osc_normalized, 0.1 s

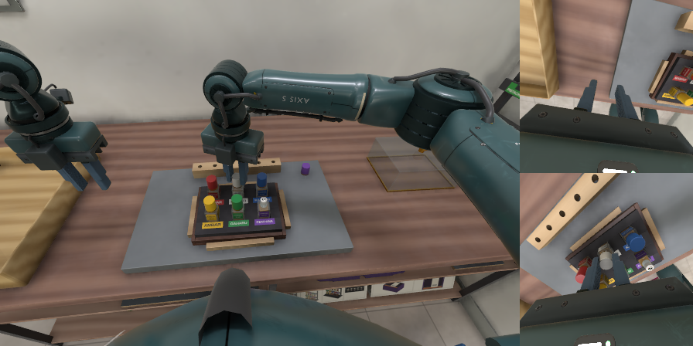R 462 7 113, 0 0 -100, -42 -91 0, 21. L 429 278 160, 1 0 -100, -6 -100 0, 34. Base. Camera 110 -8 478, 70 -7 -71, -10 -99 0

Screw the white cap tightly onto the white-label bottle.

[0.000, 0.000, 0.000, -0.009, 0.006, -0.337, 1.00, 0.000, 0.000, 0.000, 0.000, 0.000, 0.000, 0.38, 0.000, 0.000, 0.000]
